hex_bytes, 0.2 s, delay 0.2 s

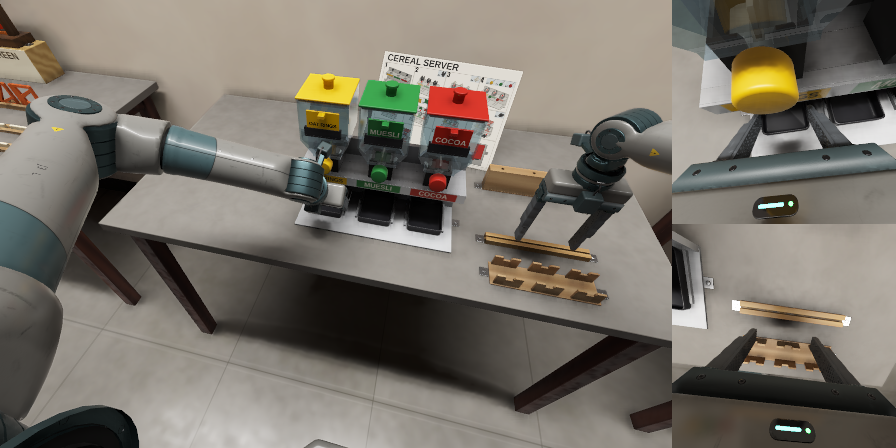R 459 551 448, 0 100 0, 97 0 -24, 100. L -23 601 608, 15 80 58, 97 0 -25, 83. Base. Camera 632, 0 75 66, 100 0 0

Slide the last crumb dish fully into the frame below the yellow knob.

8008008008008008003788028088008017F37FD377800800800
